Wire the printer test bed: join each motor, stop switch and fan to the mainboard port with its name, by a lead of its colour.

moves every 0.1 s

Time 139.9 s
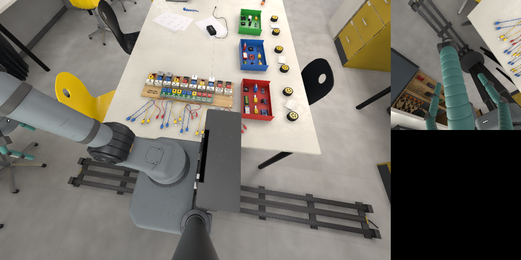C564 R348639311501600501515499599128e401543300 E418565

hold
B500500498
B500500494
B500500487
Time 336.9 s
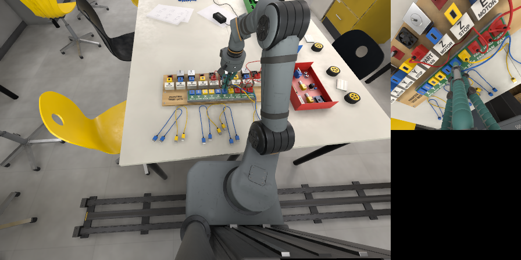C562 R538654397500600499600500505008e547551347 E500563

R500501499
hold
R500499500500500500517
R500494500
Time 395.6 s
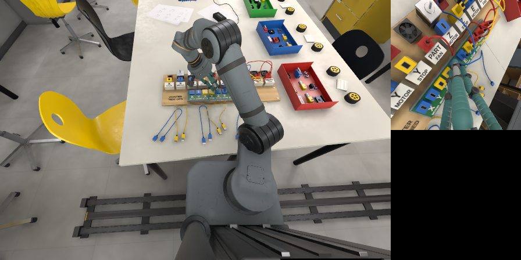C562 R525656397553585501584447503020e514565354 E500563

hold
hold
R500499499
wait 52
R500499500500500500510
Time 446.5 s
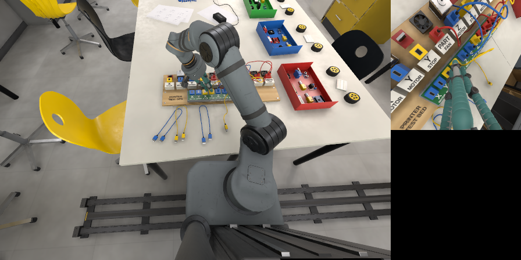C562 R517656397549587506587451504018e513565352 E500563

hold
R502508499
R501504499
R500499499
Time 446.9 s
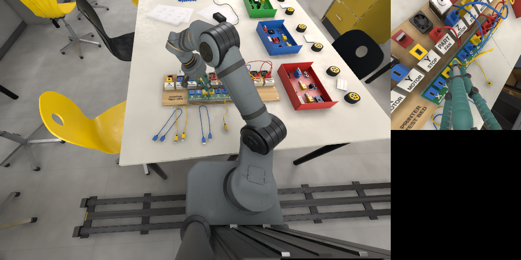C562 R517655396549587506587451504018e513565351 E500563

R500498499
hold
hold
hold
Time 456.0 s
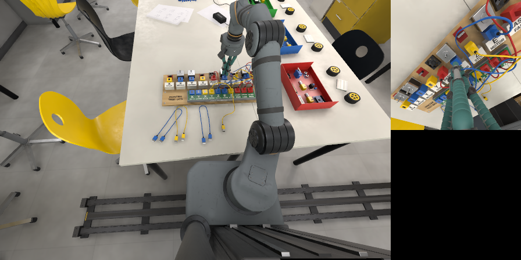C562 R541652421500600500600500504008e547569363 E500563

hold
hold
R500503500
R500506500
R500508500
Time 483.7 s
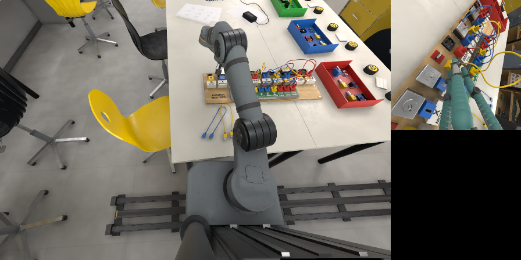C562 R565655422571570499570429502028e525579370 E500563

R486486500500499502500
R483481499500497504500
R480478496499493508500
R480478493499491511500
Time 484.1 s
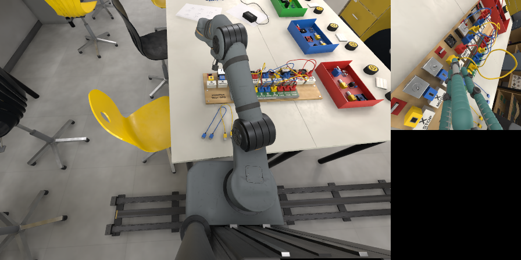C562 R559649422568573502573432505028e524572366 E500563

R481479491499490514500
R482480489498489515500
R484482486497488515500
R485483484496488515500
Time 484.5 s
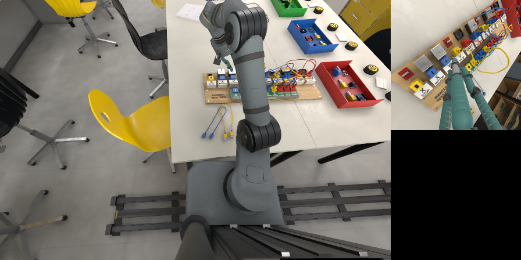C562 R550639417549587511584450521028e530557355 E500563

R486485481495489515500
R487487479494489514500
R489488477494489514500
R490490476494489514500e523488481
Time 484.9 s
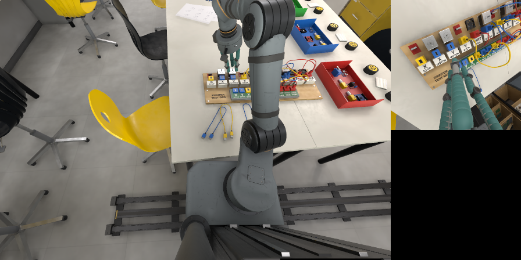C562 R544633408527596511587471539028e539548345 E500563

R492492475493488514500
R493494474492488513500
R492496473491489513500
R493497471490489513500
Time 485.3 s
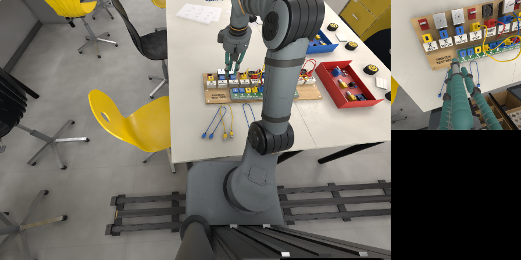C562 R540630396507600504582493556028e547544338 E500563

R495499471490488512500
R496501470490488512500
R496503470490489511500
R497504470489489511500
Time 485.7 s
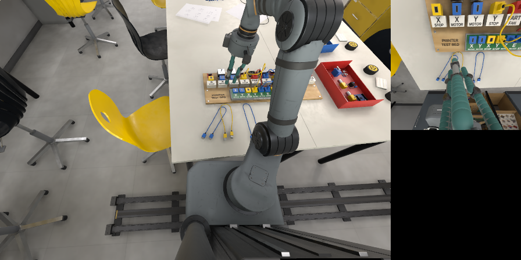C562 R538630384490599490571515569028e553543335 E500563

R497506470488488510500
R498508470488488510500
R498510471487488509500
R498511472487489508500
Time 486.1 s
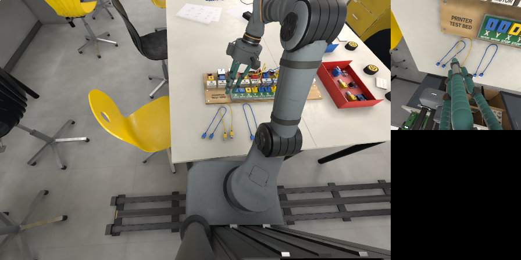C562 R537633372480594473556534575028e557546338 E500563

R498513473487489508500
R499515473487488508500
R500517475486488507500
R499519477486488506500
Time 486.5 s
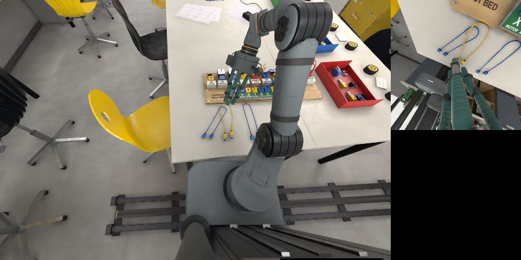C562 R536640360475582448535557574028e557552346 E500563

R499521479486488505500
R499522480486488504500
R499524482486488504500
R499525484486489504500
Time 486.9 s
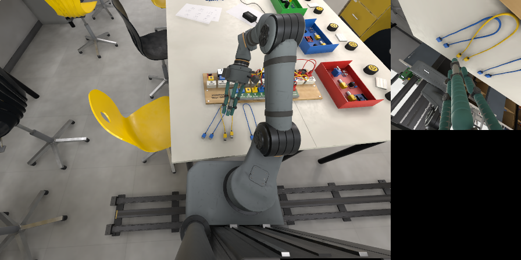C562 R535649351481567428518574565028e553563358 E500563

R500526487486489503500
R500525490488490502500
R499520493491492501500
R500513495495495500500
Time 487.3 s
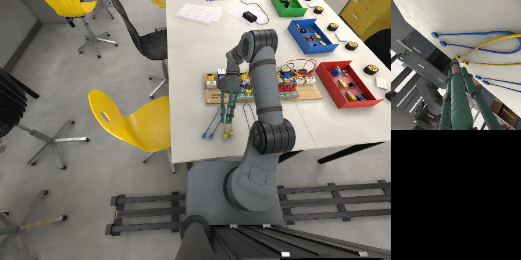C562 R535659346489552415506586551028e547579368 E500563

R500506498498497500500
R500502500
hold
hold
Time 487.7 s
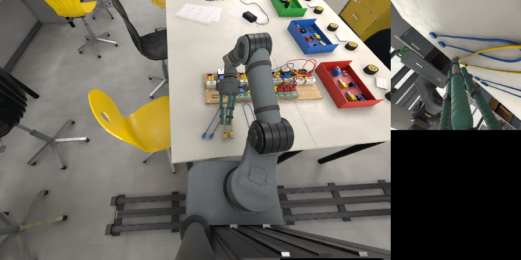C562 R535661346492550414505587550028e546582370 E500563

R500500494500500500497
R499501488
R499502482
R498503480
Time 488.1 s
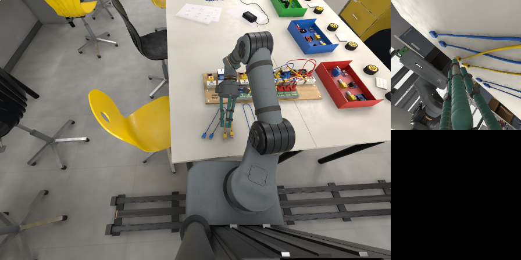C562 R535661341492550414505587549025e546580368 E500563

R499506484
R499509489
R500510494
R500508496
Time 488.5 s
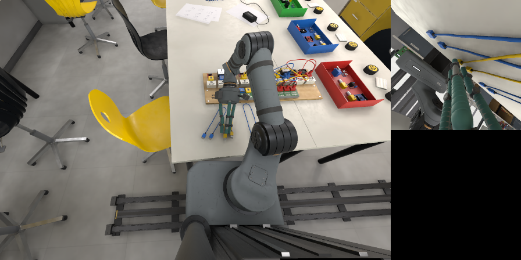C562 R534664336492550414504587550025e545580367 E500563

R500506498
R500505500501500500475
R500504501
R501503501
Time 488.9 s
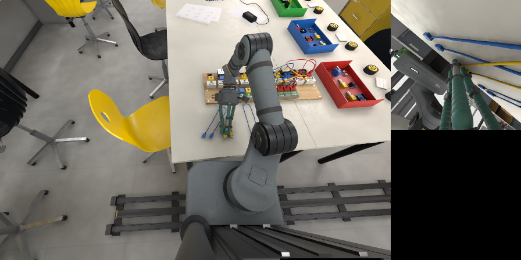C562 R534667336492550414505587550023e545581368 E500563

hold
R501502500500500500500
hold
hold
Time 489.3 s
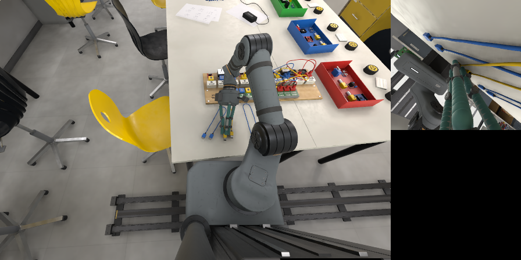C562 R534667336492550414505587549018e546581368 E500563

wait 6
R501498500
R501493500501501500500
R501485500503503499500
R503479500506506499500
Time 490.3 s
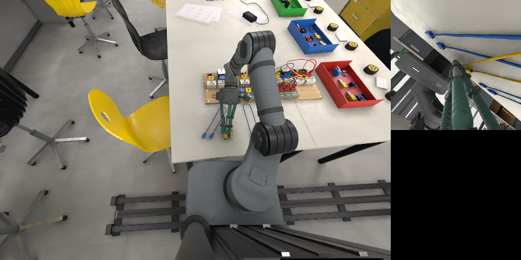C562 R535665336491551414506586551018e547577366 E500563

R506477501510509499500
R508476502512512498500e527461466
R510477504512513497500
R512478505513513497500
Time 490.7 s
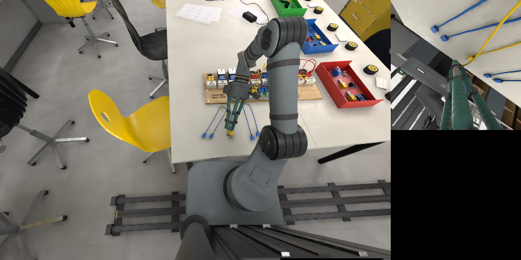C562 R538654337480566428518575564018e557560353 E500563

R513479508513514496500
R514480510512513495500
R515483511512513494500
R515485513512513494500
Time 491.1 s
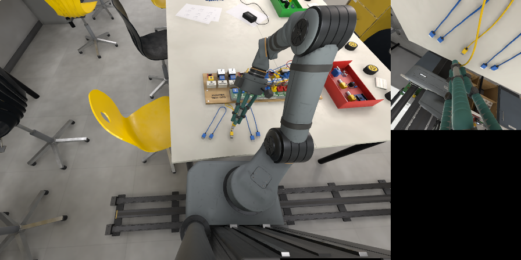C562 R543647340473579445534562571018e565547336 E500563

R516486515512513493500
R516487516511513492500
R516489519511513492500
R516490520511513492500
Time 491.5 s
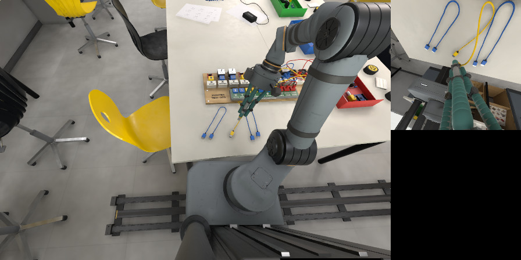C562 R551640347474591468557541571018e568541322 E500563

R516492521510513491500
R516493522510513490500
R514495524510513490500
R514497525510513489500
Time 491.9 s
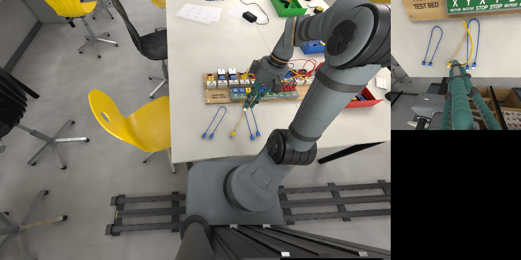C562 R557638355481597484573524564018e568538315 E500563

R513498527509513489500
R512499528508513488500
R511501528508513488500
R510503529508513487500
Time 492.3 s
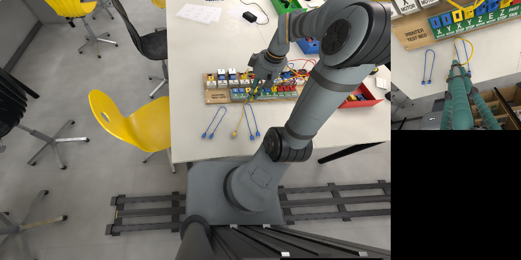C562 R563637368499600501588501548018e565537315 E500563

R508504529507513487500
R507505530506514487500
R506508529505513486500
R505509529505513486500
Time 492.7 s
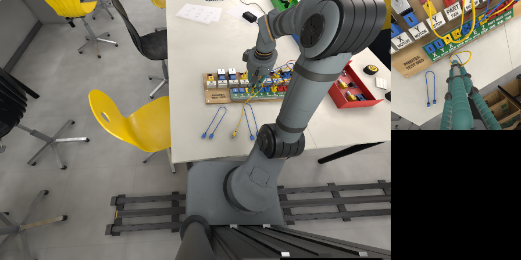C562 R567639379516598507593482531018e558539324 E500563

R503511528504513486500
R502512528503513485500
R500513526503512486500
R498512523503512487500
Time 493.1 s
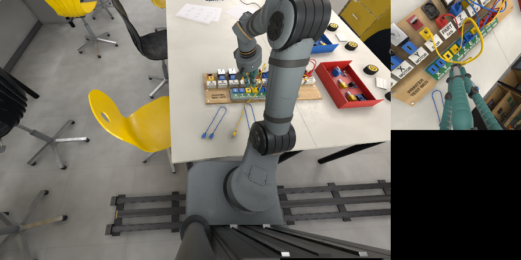C562 R568644393540591506591460510018e548545339 E500563

R499510516502509490500
R499507510501506493500
R500503505
R500501501
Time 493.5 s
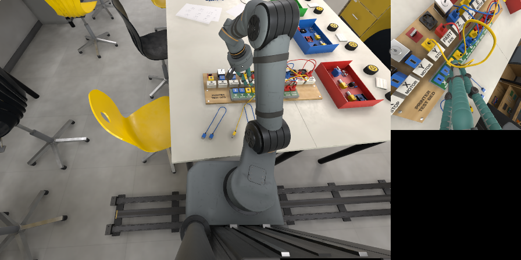C562 R567647398550586503587450500018e541551348 E500563

hold
hold
hold
hold
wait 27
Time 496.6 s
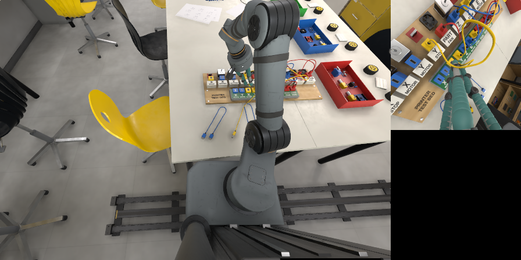C562 R567647398550587503587450500018e542551348 E500563

R501506500498499497500
R502512500496499495500
R501514500497499495500
R500512500
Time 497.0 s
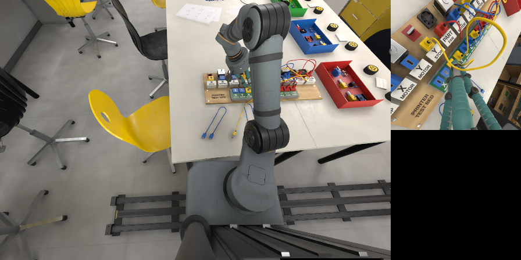C562 R568651398554584500584446503018e539554352 E500563

R500509499500499499500
R501506500
R500504500
hold
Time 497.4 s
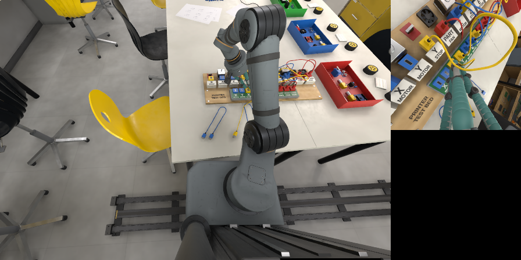C562 R568653399556583501583444504018e538556353 E500563

hold
R500498500
R500493500
R500488500
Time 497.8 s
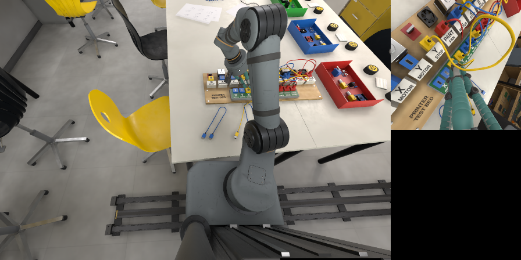C562 R568652398555583501583445504018e539555352 E500563

R500487500
R500492501
R500497501
hold
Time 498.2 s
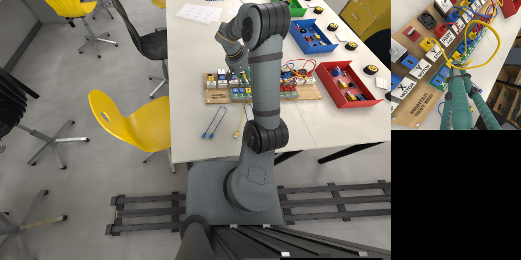C562 R568648398555584501583445504018e539553351 E500563

hold
hold
hold
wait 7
R500505500501498500500
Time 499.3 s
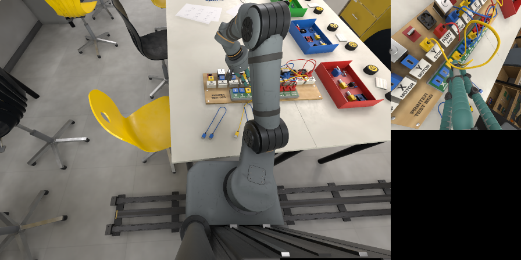C562 R568648398555583501583445504018e539553351 E500563

R499510499502496500500
R499511499
R499510499
R500508500500499501500
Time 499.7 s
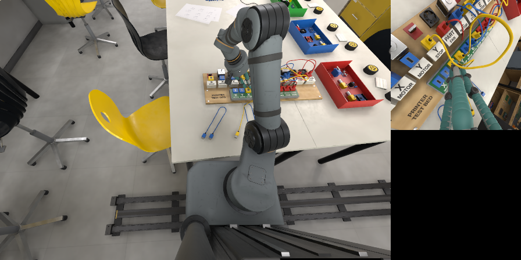C562 R568652398555583504583445506018e539554351 E500563

R501505500
R501504500
hold
hold
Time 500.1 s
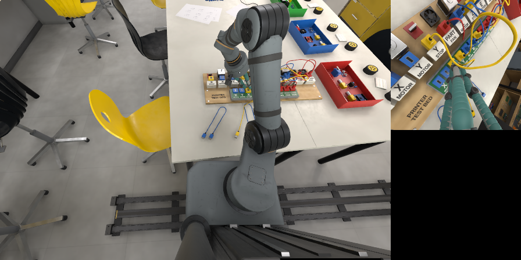C562 R568653398555583505583445507018e539554351 E500563

R501505500
R502506500
hold
hold
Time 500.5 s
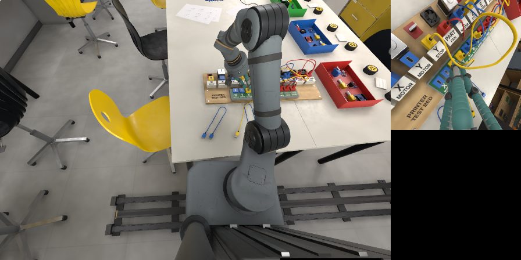C562 R568653399555583505583444507018e539554352 E500563

R501503500
R501500500
R501498500
R500498499
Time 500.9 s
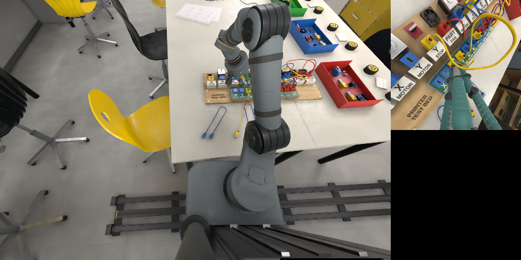C562 R568652398554584505583445507018e539554351 E500563

hold
R500501499
R501504500
R501505500
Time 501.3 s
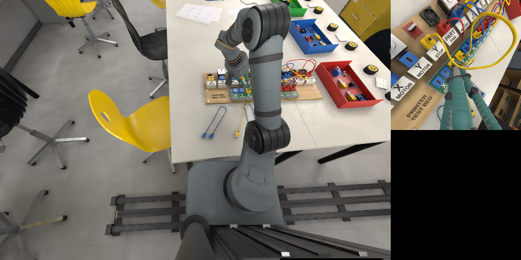C562 R568653398555583505583445507018e539554351 E500563

hold
R500504500500500500500
hold
hold
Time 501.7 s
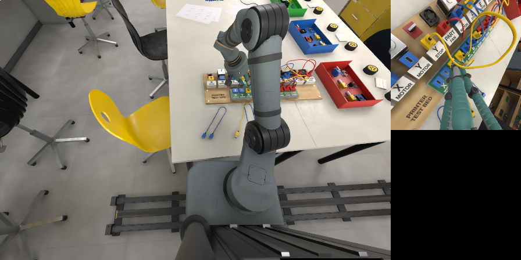C562 R568653398556583505583444507018e538554351 E500563

hold
R501505500
R501506500
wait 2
R501503500
R500500500
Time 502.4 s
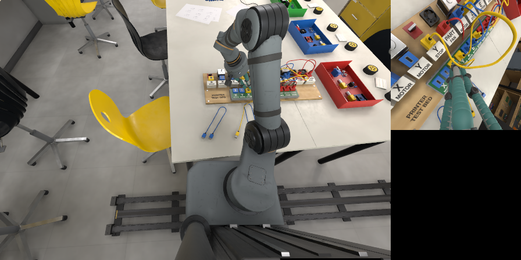C562 R568653398556583506583444507018e538554351 E500563

R500498500
R500497501
R500499502
R500502502
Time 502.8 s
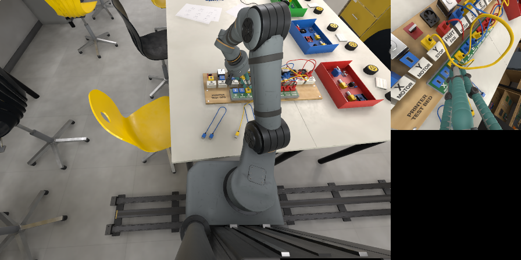C562 R568652398555583505583445506018e539553351 E500563

R500504501
R500504500
R500503500
hold
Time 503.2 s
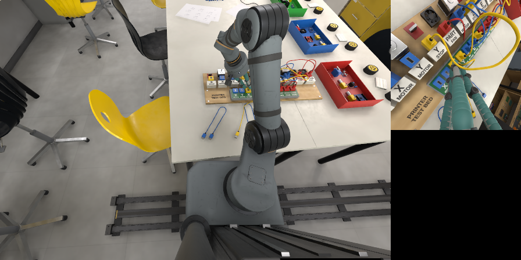C562 R568653399555583506583445507018e539554351 E500563

hold
R501506499
R501511499
R502514499
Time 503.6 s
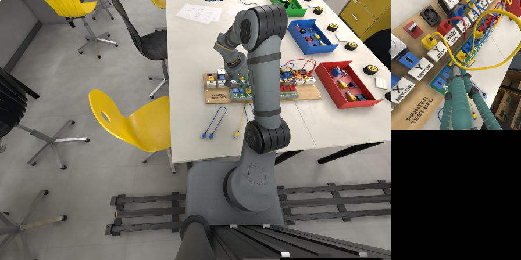C562 R568655399556583506583444506018e538555352 E500563

R502514499
R502514499
hold
hold
R502508500
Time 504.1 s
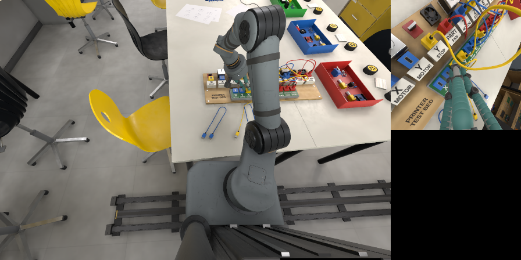C562 R568656399556583506582444506018e538556353 E500563

R501504500
R500499500
R499498500
hold
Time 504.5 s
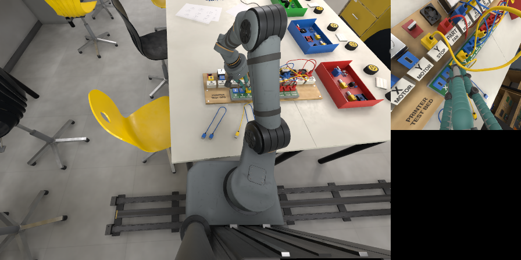C562 R568656398555583505583445507018e538555352 E500563

hold
hold
hold
hold
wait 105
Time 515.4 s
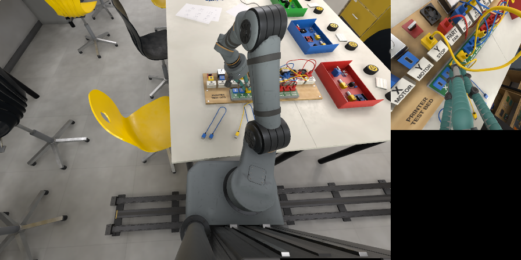C562 R568656398555583505583445507018e538555352 E500563

R499498500500500500510
R499498500500500500505
hold
hold
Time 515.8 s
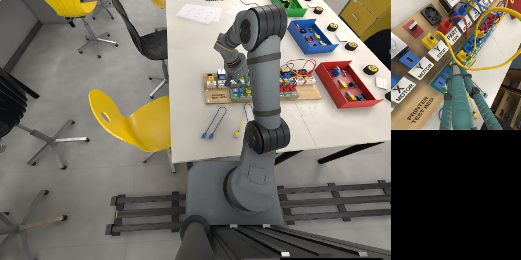C562 R567656398555584505583445507023e538555352 E500563

R501500499500500500507
R499497499
R495492499
R490485499500499501500
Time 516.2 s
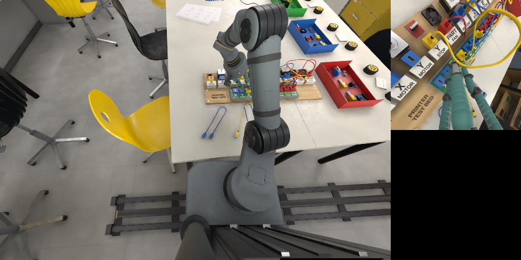C562 R566653398555584505583445507030e538554351 E500563

R487479498499497504500
R485475496498493507500
R486473494498490510500
R487474492498488512500
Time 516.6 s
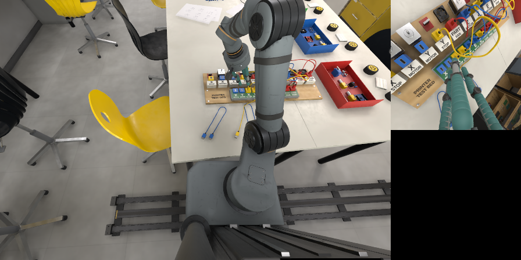C562 R560642396544590509588455518030e540547342 E500563

R490476490497487514500
R492479488495487514500
R494481487495487513500
R496484486495487513500
